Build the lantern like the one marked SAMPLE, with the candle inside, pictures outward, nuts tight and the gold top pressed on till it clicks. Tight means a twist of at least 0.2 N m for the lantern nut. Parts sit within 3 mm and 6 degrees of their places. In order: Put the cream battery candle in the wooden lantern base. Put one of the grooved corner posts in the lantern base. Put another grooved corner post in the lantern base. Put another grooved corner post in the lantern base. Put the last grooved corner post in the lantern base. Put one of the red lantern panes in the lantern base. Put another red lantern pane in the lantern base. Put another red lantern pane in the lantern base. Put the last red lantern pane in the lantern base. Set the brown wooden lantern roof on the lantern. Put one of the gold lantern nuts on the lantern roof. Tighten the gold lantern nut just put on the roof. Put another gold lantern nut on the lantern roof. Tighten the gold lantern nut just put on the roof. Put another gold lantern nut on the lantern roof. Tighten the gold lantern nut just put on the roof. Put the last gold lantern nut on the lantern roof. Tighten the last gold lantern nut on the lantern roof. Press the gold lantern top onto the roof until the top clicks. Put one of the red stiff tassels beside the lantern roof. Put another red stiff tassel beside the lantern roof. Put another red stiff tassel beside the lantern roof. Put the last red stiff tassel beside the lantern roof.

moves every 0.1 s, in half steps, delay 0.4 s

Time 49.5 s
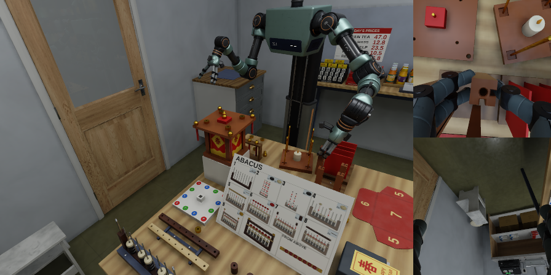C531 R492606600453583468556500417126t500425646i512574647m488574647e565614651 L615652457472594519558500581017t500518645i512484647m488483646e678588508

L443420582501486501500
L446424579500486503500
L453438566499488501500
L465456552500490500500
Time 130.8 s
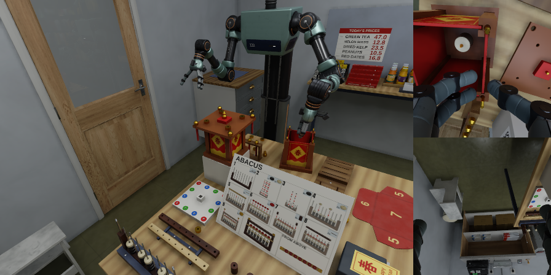C531 R469606578463582457577500436126t500425646i512574647m488574647e526614646 L602646486486598512461506408012t500515645i512486646m488486646e656600543

B498505493
B494513482
B490523469
B487532458
B485540448
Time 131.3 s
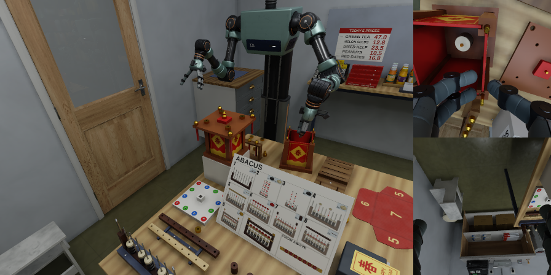C531 R469606578463583457577500436126t500425646i512574647m488574647e526614646 L602646485486598512461506408012t500515645i512486646m488486646e656600543

B482546439
B481551432
B479556425
B479558423
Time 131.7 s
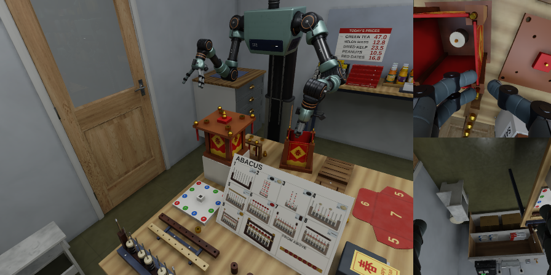C531 R473606589460583461570500428126t500425646i512574647m488574647e539614651 L596645483487598513452506413012t500515645i512486646m488486646e657600533

B479560420
B479560420
B479560419
B479558422
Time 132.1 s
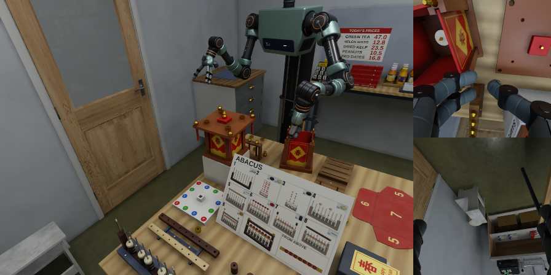C531 R487606607452582470554500416126t500425646i512574647m488574647e565614655 L587646478490598516435506424012t500515645i512486646m488486646e654600514

B481553430
B481549435
B484542443
B486535452
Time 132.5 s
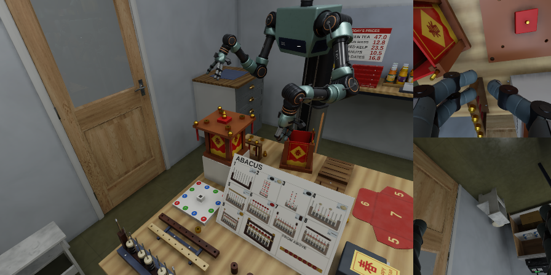C531 R504606622447582480535500406126t500425646i512574647m488574647e586614654 L574646476494598518421506439012t500515645i512486646m488486646e649600500

B489527463
B492519474
B496510486
hold
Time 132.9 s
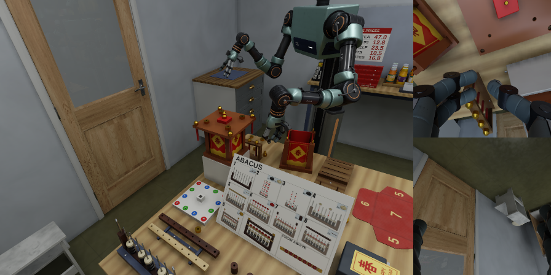C531 R522605632444582491517500401126t500425646i512574647m488574647e609614648 L564646476497598519411506455012t500515645i512486646m488486646e641600485

hold
hold
hold
hold
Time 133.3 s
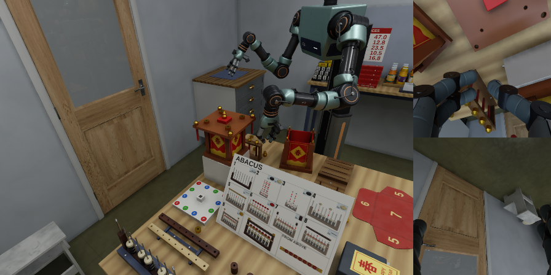C531 R530605636444582496508500400126t500425646i512574647m488574647e618614645 L559646476499598519407506463012t500515645i512486646m488486646e637600480

hold
hold
hold
hold
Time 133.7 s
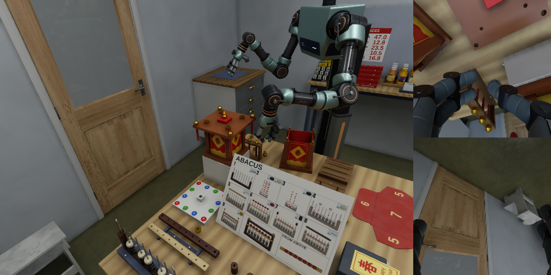C531 R530606637444583495508500400126t500425646i512574647m488574647e618614645 L558646477499598519407506463012t500515645i512486646m488486646e637600479

L504508496497496500500t500505500i500495500m500495500
L509524483496488499500t500514500i500486500m500486500
L516544468493480499500t500521500i500479500m500479500
L520562455490472499500t500519500i500480500m500481500
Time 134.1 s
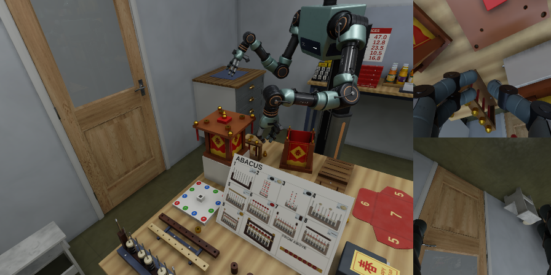C531 R530606636444583496508500400126t500425646i512574647m488574647e618614644 L559646477499598519407506463012t500515645i512486646m488486646e637600479

L523576446487468499500i500487500
L523584441486464497500m500494500
L520582443486464497500
L520580446487464496500
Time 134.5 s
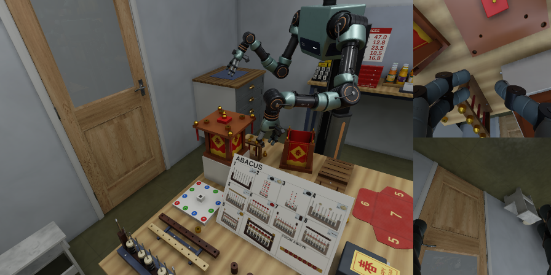C531 R530606637444583495508500400126t500425646i512574647m488574647e619614644 L560651473498599516411506456036t500527645i512475646m488475646e639600479

L518568453490470496500
L516556462492476497500
L510540479493486499500
L506528492496492499500
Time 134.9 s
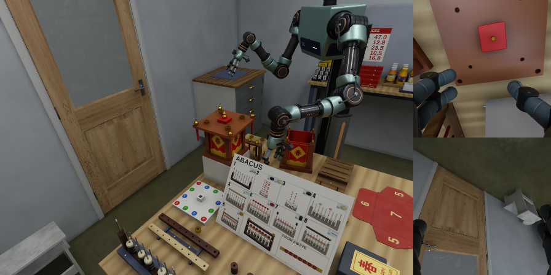C531 R530606637444582495508500400126t500425646i512574647m488574647e618614645 L564668461498600506424503435059t500539645i512462646m488463646e642602480

L504512499
L501502501
hold
hold
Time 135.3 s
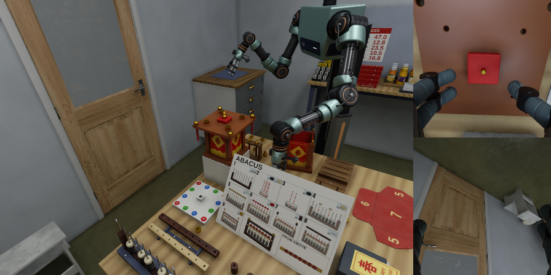C531 R530606636444583496508500400126t500425646i512574647m488574647e618614645 L567681452500600501437501422060t500539645i512462646m488462646e639603482

L501510501
L501526501
L501534501
L501534501499502501500t500496500i500504500m500504500
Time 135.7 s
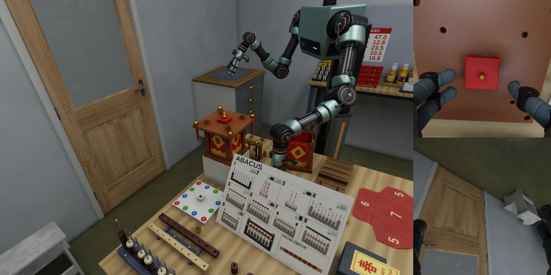C531 R530606637444583495508500400126t500425646i512574647m488574647e618614645 L567683452500600500438500421060t500539645i512462646m488462646e638603483

L501530501t500495500i500505500m500505500
L503522503m500505500
L501508501t500496500i500505500m500505500
Lt500496500i500505500m500505500
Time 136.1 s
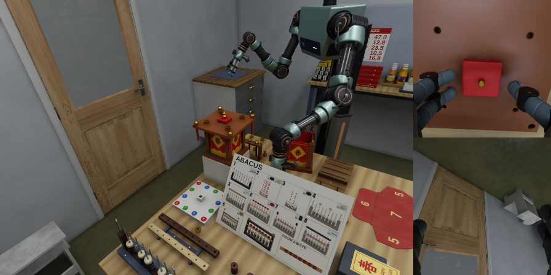C531 R530606637444583495508500400126t500425646i512574647m488574647e618614645 L567689452500600500438500422059t500539645i512462646m488462646e635603485

Lt500496500i500501500m500501500
L503498500t500500501
Lt500490498i500508498m500508498
Lt500480494i500516496m500516496
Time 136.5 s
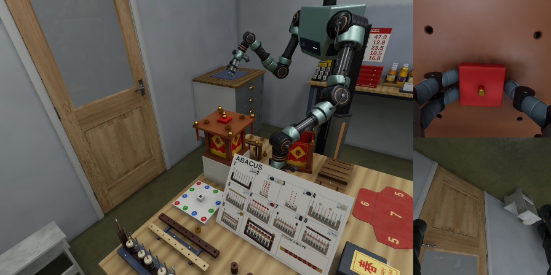C531 R530606637444582495508500400126t500425646i512574647m488574647e618614645 L567693452500600500437500422049t500533645i512467646m488467647e632603486

L503498500t500473490i500522494m500522494
L504498499
Lt500474491i500522495m500522495
hold
hold
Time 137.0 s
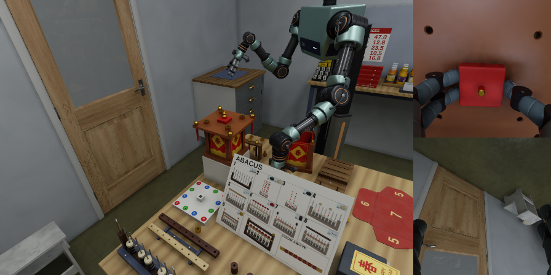C531 R530606637444583495508500400126t500425646i512574647m488574647e618614645 L567693452500600500437500422045t500530645i512469646m488469646e632603486

hold
L501482501
L503462503500498500500
L506434506500496500500
L511408514503496500500
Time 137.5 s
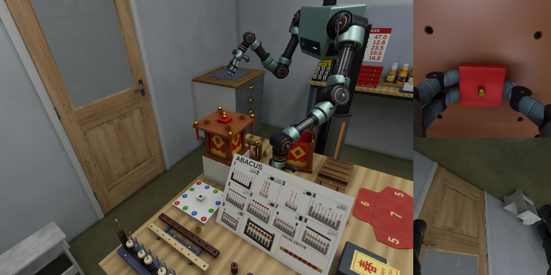C531 R530606637444582495508500400126t500425646i512574647m488574647e618614645 L567693451500600500437500422044t500530645i512469646m488469646e632603486

L518388521506492497500
L525378528507488496500
L528376531508486494500
L528380534508486494500
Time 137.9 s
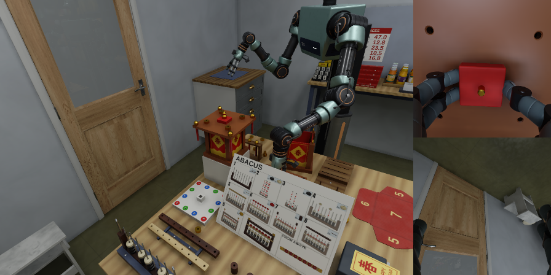C531 R530606636444583496509500400126t500425646i512574647m488574647e618614645 L568685452500600500439500421044t500530645i512469646m488469646e637603484

L532394538507488496500
L541410547504490496500
L554430562501490499500
L563450578497490500500
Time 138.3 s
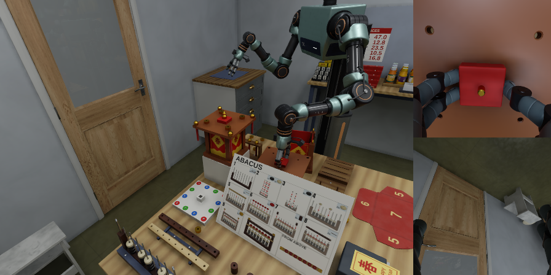C531 R530606636444583495508500400126t500425646i512574647m488574647e619614645 L573660458503600505446506416044t500530645i512469646m488469647e648598474

L573472593496490501500
L578484601494490500500
L578492595496490501500
L573496585497492503500
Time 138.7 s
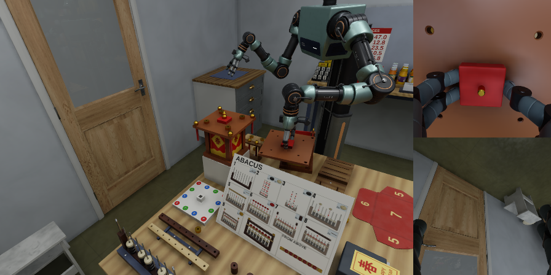C531 R530606636444583496509500400126t500425646i512574647m488574647e618614645 L582644468504600506452508413044t500530645i512469646m488469647e658587463

L568498574497494503500
L555500555497494503500
L538506535500496503500
L523510520501498501500
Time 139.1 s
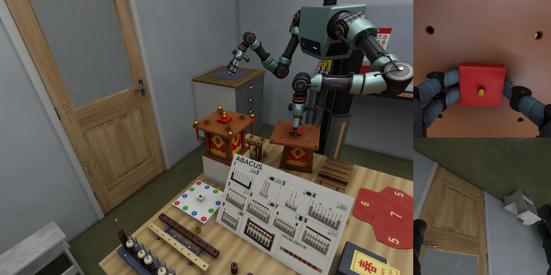C531 R530606637444583496508500400126t500425646i512574647m488574647e618614645 L597641488502600502458503409044t500530645i512469647m488469647e668577458

L510506510
hold
hold
hold
